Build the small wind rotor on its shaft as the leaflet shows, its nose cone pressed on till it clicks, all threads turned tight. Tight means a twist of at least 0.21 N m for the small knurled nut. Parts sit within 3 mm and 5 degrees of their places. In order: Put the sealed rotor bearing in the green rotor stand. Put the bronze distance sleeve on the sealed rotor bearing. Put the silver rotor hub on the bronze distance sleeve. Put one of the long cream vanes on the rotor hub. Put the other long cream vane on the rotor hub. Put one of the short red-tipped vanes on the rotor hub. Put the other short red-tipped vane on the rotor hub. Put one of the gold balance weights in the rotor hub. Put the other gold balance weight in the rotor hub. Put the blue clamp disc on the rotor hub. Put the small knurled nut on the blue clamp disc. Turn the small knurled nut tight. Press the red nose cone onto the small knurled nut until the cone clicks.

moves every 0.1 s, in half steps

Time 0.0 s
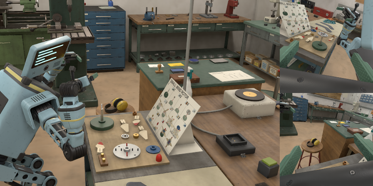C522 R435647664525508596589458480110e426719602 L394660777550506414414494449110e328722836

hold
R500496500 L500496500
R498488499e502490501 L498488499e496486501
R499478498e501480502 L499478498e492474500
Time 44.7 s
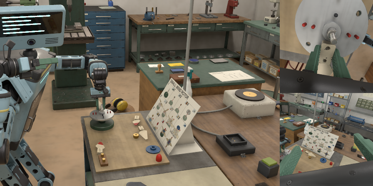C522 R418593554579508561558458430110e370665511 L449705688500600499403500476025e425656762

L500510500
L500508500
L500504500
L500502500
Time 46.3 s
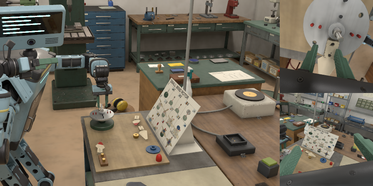C522 R418593554579508561558458430110e370665511 L453701688501600497403500476035e425654762

L582482506483500495500
L602488500473500494500
L614496489465502491500
L620508478462502488500
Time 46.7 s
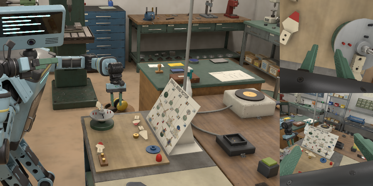C522 R418593554579508561558458430110e370665511 L475698687505597476403499476035e426655761

L617516466460500488503e516526469
L612526455462500488500
L604536446462500486500
L591544442466500488500
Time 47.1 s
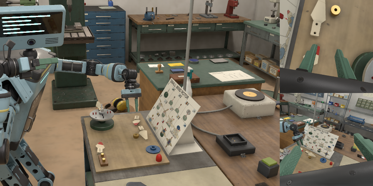C522 R418593554579508561558458430110e370665511 L499705677512586450403500477038e430662752

L573548447473500492500
L548542458483500495500
L527534473
L513518485497498497500
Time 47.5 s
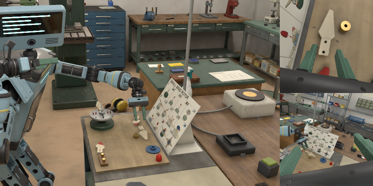C522 R418593554579508561558458430110e370665511 L508712669514580441403500477038e433668739

hold
hold
hold
L503512490
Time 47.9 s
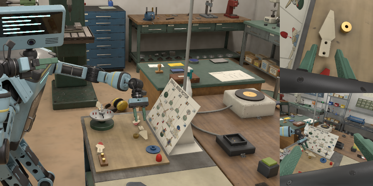C522 R418593554579508561558458430110e370665511 L508713668515579441403501476038e433669739

L506524481
L507532477
L507534483
L503532490
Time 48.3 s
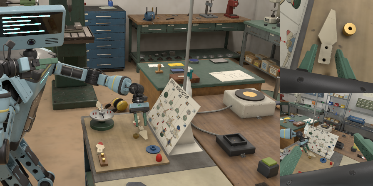C522 R418593554579508561558458430110e370665511 L509720664515579441403501476038e433671734

L501528498
L500522500
L500516500
hold
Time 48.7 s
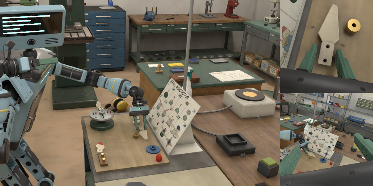C522 R418593554579508561558458430110e370665511 L509724664515579441403501476038e433673732

L500502500
L500500500500500500462
hold
hold
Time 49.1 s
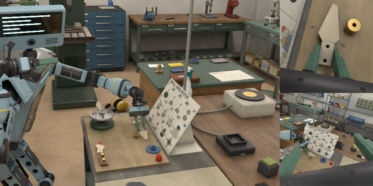C522 R418593554579508561558458430110e370665511 L509724664515579441403501476025e433673732

hold
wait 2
L500480500
L496456501
L485432502
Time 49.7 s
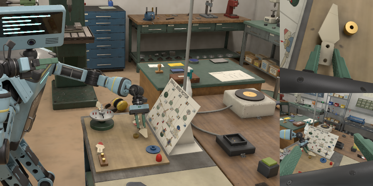C522 R418593554579508561558458430110e370665511 L509720664515579441403501476025e433672734

L468422501
L443422502
L418434500
L399452503
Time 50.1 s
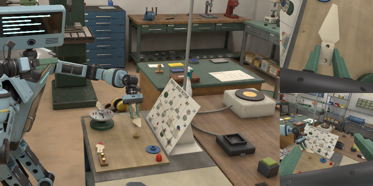C522 R418593554579508561558458430110e371665511 L497704664516579441403501476025e430667747

L389466502
L380478501
L379486501
L385492501500500500500
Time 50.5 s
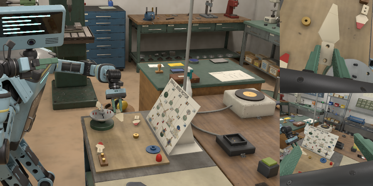C522 R418593554579508561558458430110e371665511 L472698665515579441403501476025e422667762

L398498500
L423508500
L452514500
L479510500e493498508
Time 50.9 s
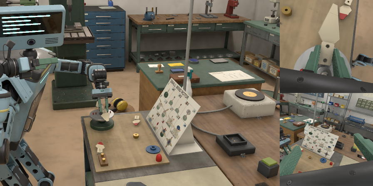C522 R418593554579508561558458430110e370665511 L455699666515579441403501476025e417668769

L494504498
hold
hold
hold
L500504500
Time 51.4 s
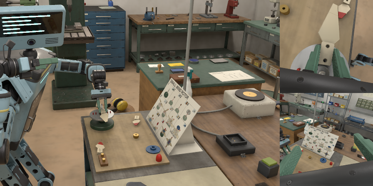C522 R418593554579508561558458430110e370665511 L454699666515579441403500476025e417667769

L498508499
L498510499
L499510502499502502500
L499512502
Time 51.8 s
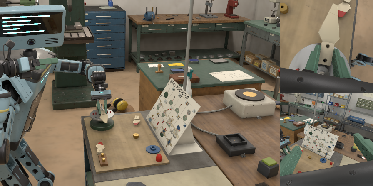C522 R418593554579508561558458430110e370665511 L454701666514579440403500477025e416668769

L500512500500500500500
L500510500
L500508500
L500510500
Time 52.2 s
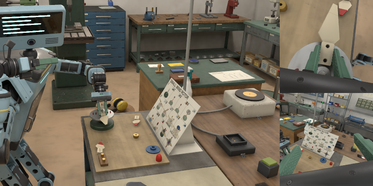C522 R418593554579508561558458430110e370665511 L454704666514579440403500477025e416669769

L500510500500498500500
L500506500
hold
hold
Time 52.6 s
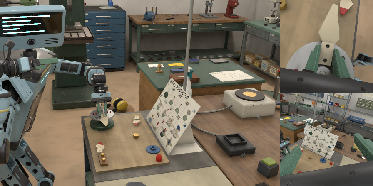C522 R418593554579508561558458430110e370665511 L454705666515579441403500476025e416670769

L500500500500500500510
hold
hold
hold
L500498500
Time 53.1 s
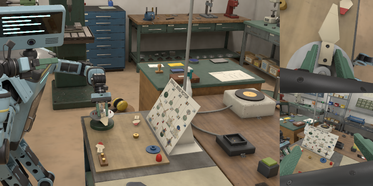C522 R418593554579508561558458430110e370665511 L454705666515579441403500476035e416670769

L500486500
L502472501
L505460504502500501500
L512456508504502501500
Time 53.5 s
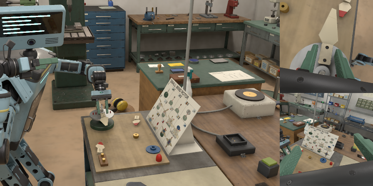C522 R418593554579508561558458430110e370665511 L454700666515579441403500476035e417668769

L530464519510506503500
L548476533515508505500
L571496549525512506500
L586512560534516506500
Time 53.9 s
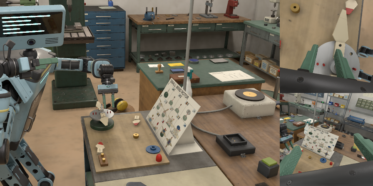C522 R418593554579508561558458430110e370665511 L465695673509586450402500482035e421662766

L591526565539520508500
L592536568542520506503
L593544566541520502500
L589550565540520500500
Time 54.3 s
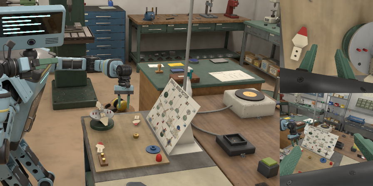C522 R418593554579508561558458430110e370665511 L485702687501597477400500497038e430656753

L582550560536518498500
L574550552530514499500
L554542537520508498500
L533534523511504499500
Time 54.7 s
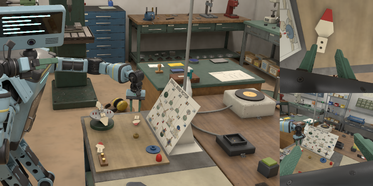C522 R418593554579508561558458430110e370665511 L501712697500600497400500508038e436655739

L515520511
hold
hold
hold
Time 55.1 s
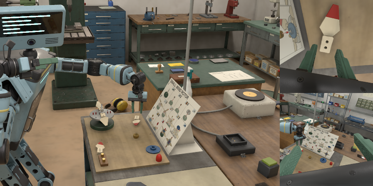C522 R418593554579508561558458430110e370665511 L503714699500600499400500508038e436656737

L500520500501498498500
L502538501
L500544500
L502538499
